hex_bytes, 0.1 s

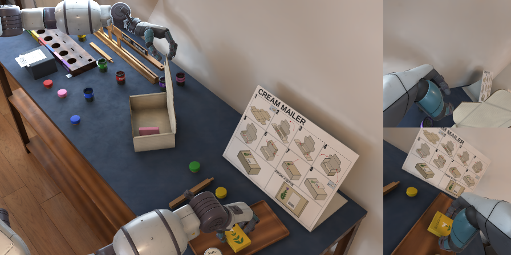R 124 1268 801, -1 100 1, 86 0 52, 53, tips 21 21 153, 30 94 154, 6 94 154. L -113 1144 1536, 30 47 -83, -94 0 -35, 24, tips 21 -36 153, 29 -80 154, 6 -80 154. Base. Camera 1324, 0 71 70, 100 0 0

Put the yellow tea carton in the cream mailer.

8467DA78E80080080EADF800800800800800800800800800800800800800800800CB7800800800800800800800800800800800800
